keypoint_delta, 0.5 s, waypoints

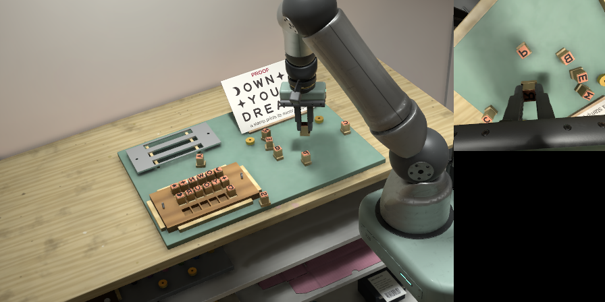R 85 1008 1376, 0 100 0, -98 0 19, 17. Base. Camera 1107, -7 61 79, 99 12 0

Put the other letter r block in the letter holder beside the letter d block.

R369498395477499491522499507 B500500500
